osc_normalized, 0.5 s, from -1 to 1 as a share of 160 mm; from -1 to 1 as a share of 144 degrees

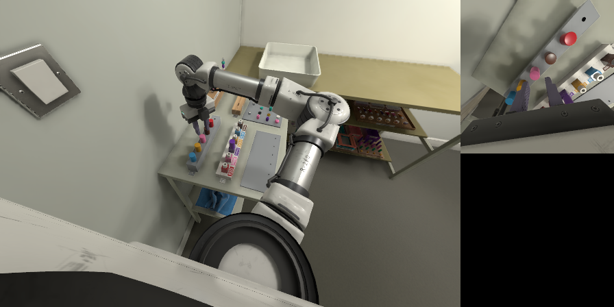R 642 247 119, 0 0 -100, 82 -57 0, 32. Camera 242 20 543, 59 16 -79, 27 -96 0

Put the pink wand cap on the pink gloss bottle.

[-0.002, 0.035, -0.099, 0.000, 0.002, 0.090, 0.42]
